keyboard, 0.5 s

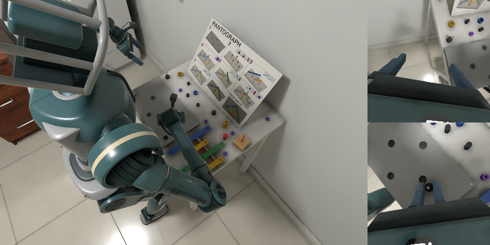R -82 882 528, -3 87 49, 100 -1 9, 21. L -249 812 865, 49 87 10, 18 1 -98, 110. Base. Camera 928, -3 87 50, 100 4 0

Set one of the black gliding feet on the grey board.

R> a9 w10 x4
